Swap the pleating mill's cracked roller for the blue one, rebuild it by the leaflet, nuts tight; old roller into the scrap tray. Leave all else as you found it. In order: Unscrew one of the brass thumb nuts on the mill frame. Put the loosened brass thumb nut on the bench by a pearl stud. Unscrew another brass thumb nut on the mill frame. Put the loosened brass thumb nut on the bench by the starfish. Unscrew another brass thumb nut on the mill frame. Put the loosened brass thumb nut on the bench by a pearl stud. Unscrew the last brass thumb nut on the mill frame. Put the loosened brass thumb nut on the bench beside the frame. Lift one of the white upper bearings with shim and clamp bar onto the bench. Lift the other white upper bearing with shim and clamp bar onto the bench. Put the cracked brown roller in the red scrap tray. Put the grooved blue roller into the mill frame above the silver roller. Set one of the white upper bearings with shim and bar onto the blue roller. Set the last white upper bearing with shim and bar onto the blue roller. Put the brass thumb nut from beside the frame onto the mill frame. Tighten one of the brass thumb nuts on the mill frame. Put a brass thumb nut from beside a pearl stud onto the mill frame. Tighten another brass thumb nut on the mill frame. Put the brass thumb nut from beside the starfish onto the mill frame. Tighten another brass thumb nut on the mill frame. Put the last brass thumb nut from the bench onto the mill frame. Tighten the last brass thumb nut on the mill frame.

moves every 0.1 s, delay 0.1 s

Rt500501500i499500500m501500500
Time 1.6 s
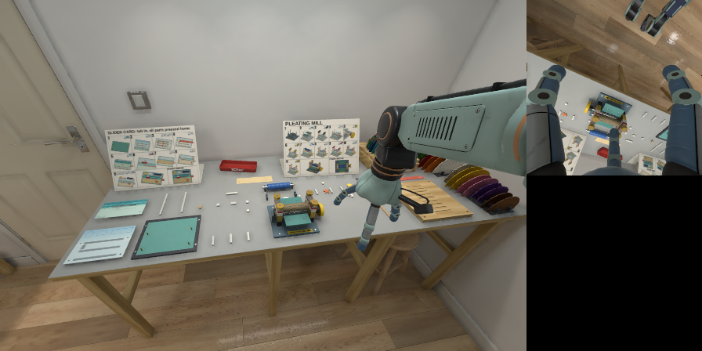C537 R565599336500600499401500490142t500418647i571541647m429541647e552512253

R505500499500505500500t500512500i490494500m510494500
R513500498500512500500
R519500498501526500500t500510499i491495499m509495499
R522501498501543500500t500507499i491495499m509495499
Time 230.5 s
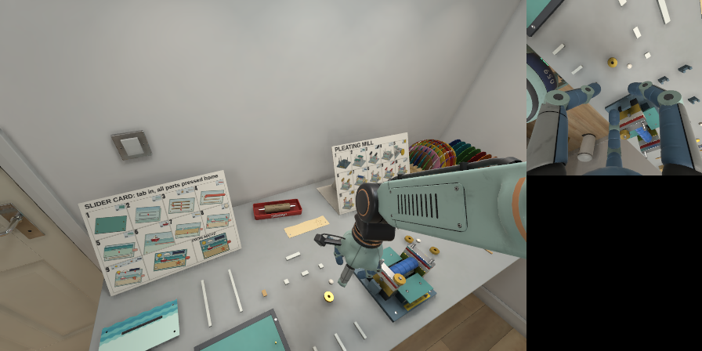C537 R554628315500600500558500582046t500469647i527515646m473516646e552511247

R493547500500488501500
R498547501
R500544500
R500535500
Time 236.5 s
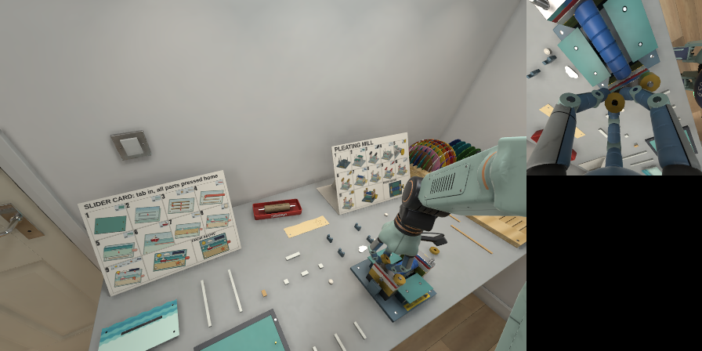C537 R588635328500600500437500422015t500484646i514509645m488506644e559517267

Rm496502499
hold
Rm496502499
Rt500512494m496502499
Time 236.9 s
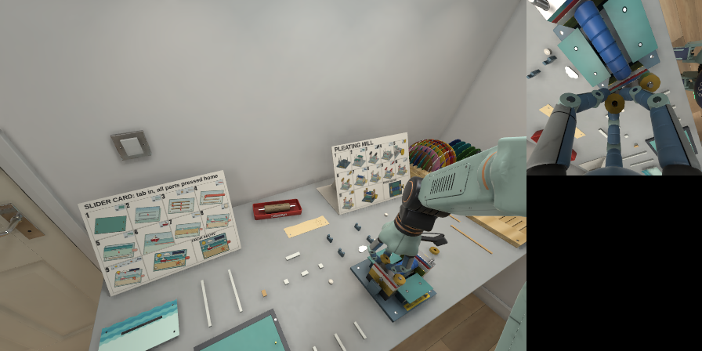C537 R588635328500600500437500422017t500485645i513509645m484508644e559517267

Ri486491492m496502499
Rm496502499
Ri487490492m496502499
hold
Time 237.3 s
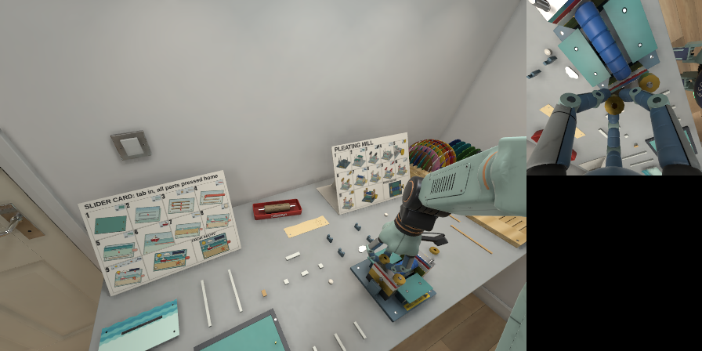C537 R588635328500600500437500422020t500486645i512509644m479511643e559517267

hold
hold
Rt500509496i490493495m498501501
Rt500502499i497498498m499500500
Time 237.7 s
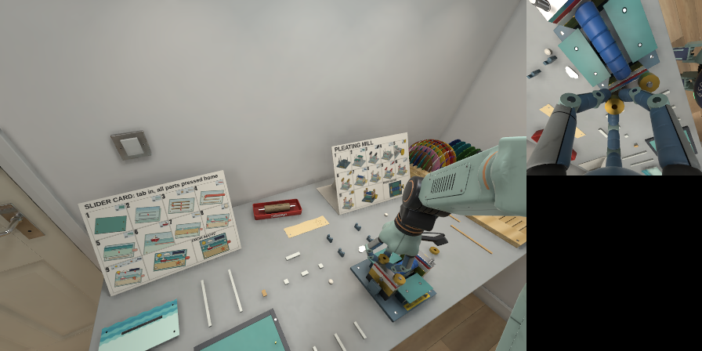C537 R588635328500600500437500422021t500486645i512508644m476512643e559517267

Rt500498500i501501500
Rt500496500i502502500m498501500
Rt500495500i503503500m497502500
Rm500501500
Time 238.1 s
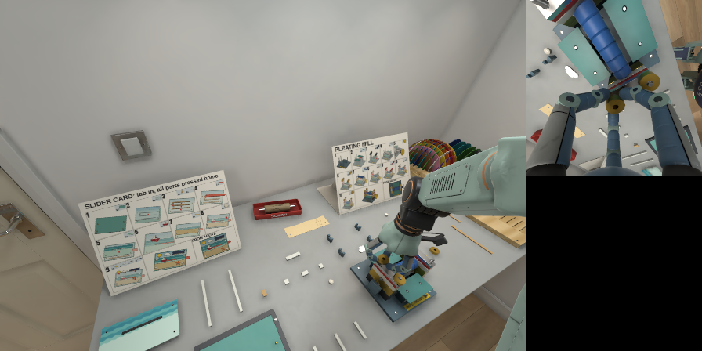C537 R588635328500600500437500422025t500484645i515509645m475513643e560517267

Rm503498500
Rm506496499
Rt500494501i504502501m505498501
Rt500493501i506502501m501501502
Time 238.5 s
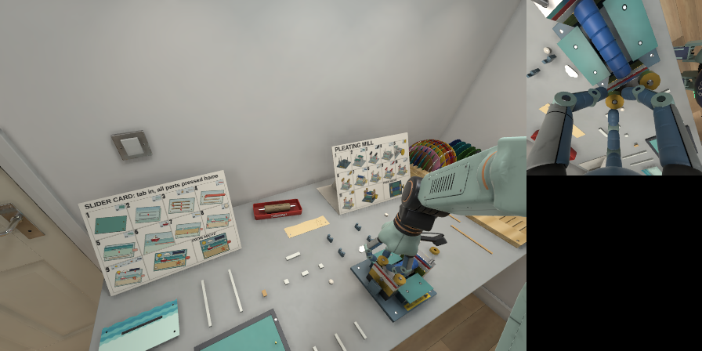C537 R588635328500600500437500423028t500480645i517511645m477512643e560517267

Rt500494501i506502501m499502503
Ri504502501m498502502
Ri502501501m498501502
Rt500505500i496498501m503499501
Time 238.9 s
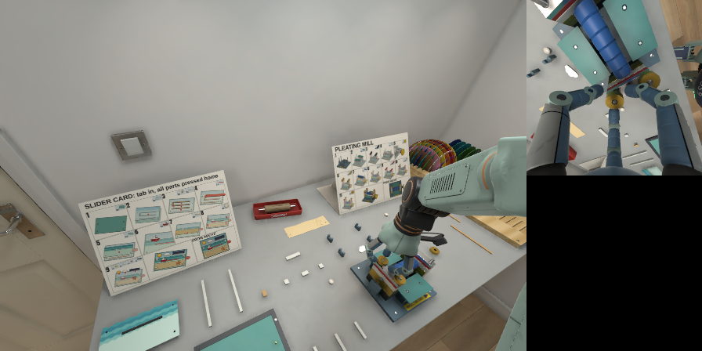C537 R588635328500600500437500423037t500473646i523514646m477513646e560517267

R499500500t500511501i491494501m509495501
R498500500t500504500i497498500m503499500
Rt500505498i493496497m507496497
R499500500500501500500t500509495i488493493m513493493
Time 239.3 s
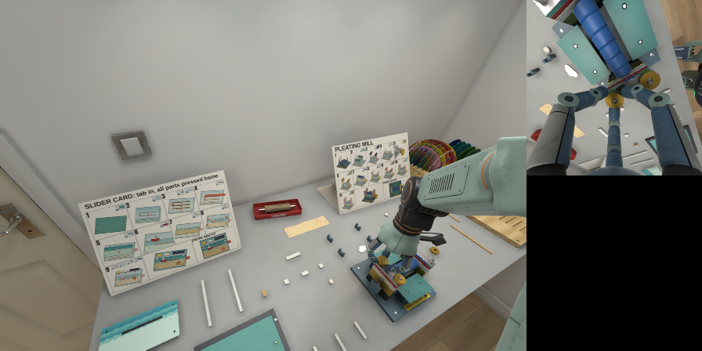C537 R587635328500600500437500423026t500480647i518510647m481511647e559517267

Rt500513494i484491491m517490491
R500500500500502500500m515491492
R500499500500505500500t500512495
R500499500500509500500i485492492m515491492
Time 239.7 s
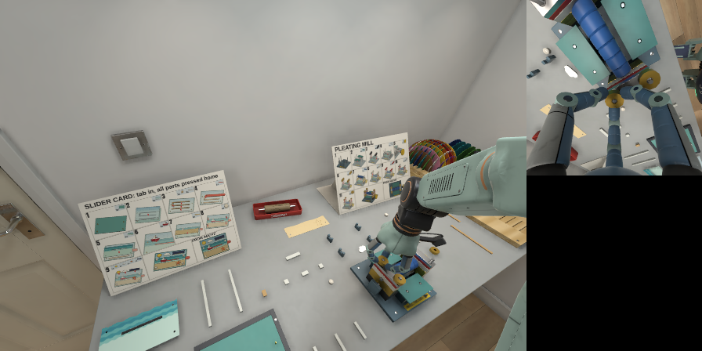C537 R587635328500600500433500425021t500482646i516508645m484510645e559517267

R500499500500518500500
R500499500500529501500i484493492
R500499500500541501500t500510496i486495494m512491494
R500499500500550500500t500509496i487496495m510492495
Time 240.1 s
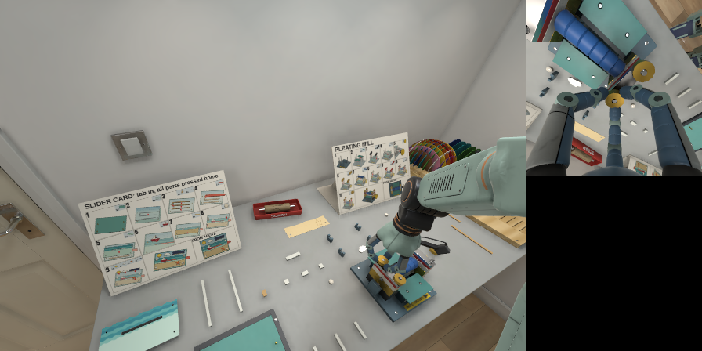C537 R587635328500600500413500451021t500482646i517508645m484510645e560517267

R500499500500553500500t500510495i485495493m512490493
R500500500500553500500t500512495i483493492m514489492
R500500500500554500500t500513493i482492490m516488490
R500499501501555500500t500513494
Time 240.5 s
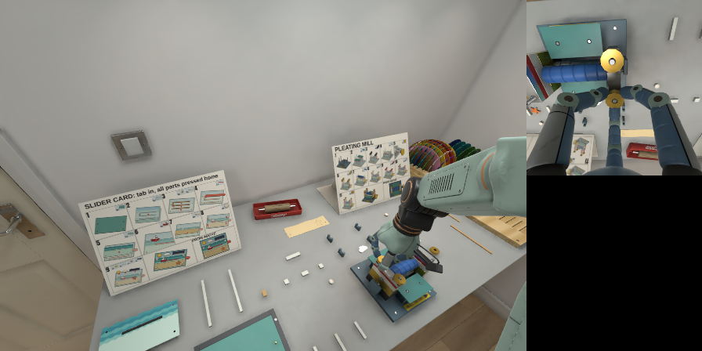C537 R587635328500600500407500537021t500482646i516508646m484510646e559517267

R500499501501554501500
R500499501500554501500i481493491m516488491
R500499501500554500500
R500499501500555500500
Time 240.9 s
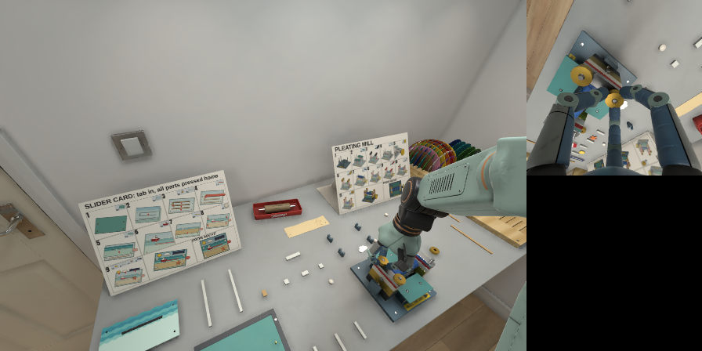C537 R587635328500600500453500589021t500482646i517508646m484510646e559517267

R501499501501555501500
R501500501501555501500
R501499500500554500500
R501499500500554500500
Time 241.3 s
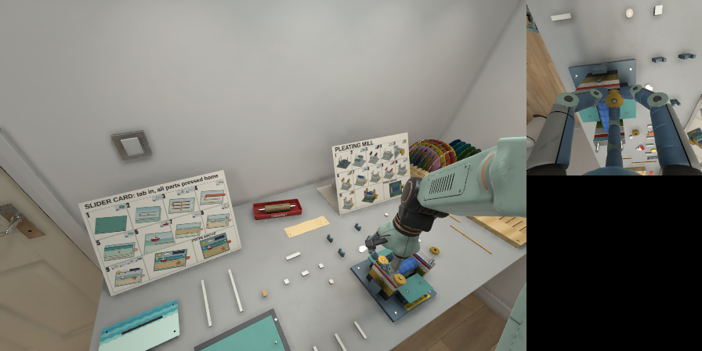C537 R587635328500600500542500591021t500482646i516508646m484510646e560517267

R501500500500555500500
R501499500500553500500i481494490m515488490
R501499500500554500500
R501499500501555500500
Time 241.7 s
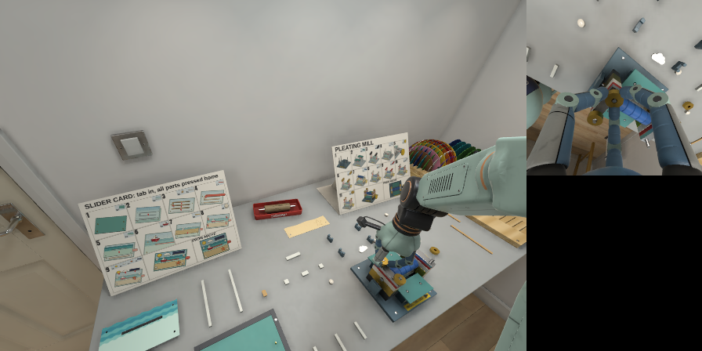C537 R587635328500600500591500541021t500482646i516508646m484509646e560517267

R501499499501554501500
R501499499500554501500
R501499499500555500500
R501499499500554500500
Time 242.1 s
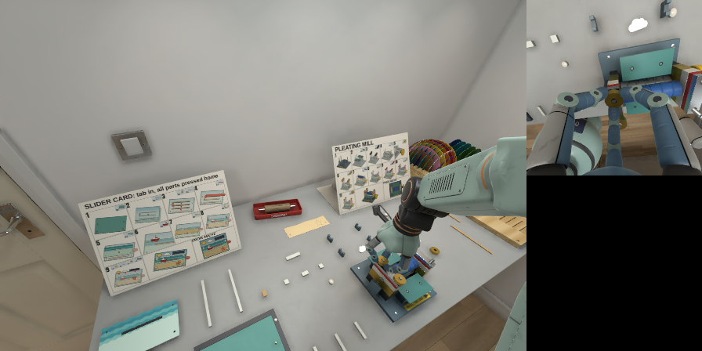C537 R587635328500600500588500453021t500482646i516508646m483509646e559517267

R500499499500555500500
R500499499500554500500
R500499499500554500500
R500499499500551500500
